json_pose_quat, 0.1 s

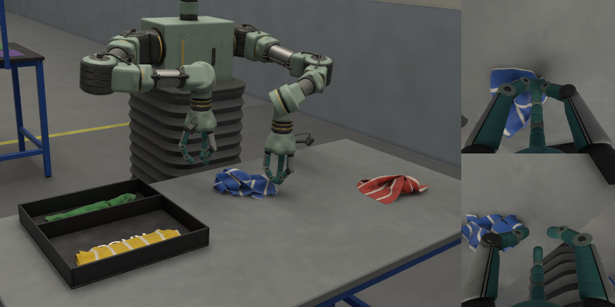R 391 -180 100, 0 0 -100, -98 -19 -1, 34, tips 0 -25 147, 22 12 147, -22 12 146. L 536 0 47, 0 0 -100, 98 19 0, 0, tips 0 4 146, 6 -3 145, -4 -5 145. Base. Camera 1636 -984 655, -76 56 -34, 58 81 4
{"right": {"position": [0.391, -0.180, 0.100], "rotation": [0.002, -0.772, 0.636, -0.001], "gripper": 0.034, "thumb": [0.000, -0.025, 0.147], "index": [0.022, 0.012, 0.147], "middle": [-0.022, 0.012, 0.146]}, "left": {"position": [0.536, 0.000, 0.047], "rotation": [0.001, -0.638, -0.770, 0.000], "gripper": 0.000, "thumb": [0.000, 0.004, 0.146], "index": [0.006, -0.003, 0.145], "middle": [-0.004, -0.005, 0.145]}, "base": [0.000, 0.000, 0.000]}

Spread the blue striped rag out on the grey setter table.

{"left": {"position": [0.551, 0.028, 0.060], "rotation": [0.001, -0.590, -0.808, 0.000], "gripper": 0.032, "thumb": [0.000, -0.020, 0.129], "index": [-0.022, 0.012, 0.121], "middle": [0.022, 0.013, 0.121]}}
